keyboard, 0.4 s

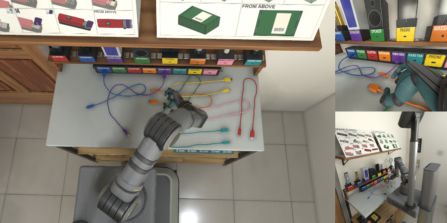R -21 1106 392, -73 68 7, 9 1 100, 18, tips 14 18 91, 14 60 92, 6 37 63. Base. Camera 1145, 0 96 29, 100 0 0

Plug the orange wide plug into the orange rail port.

> a25 f13 w1 e2 l1
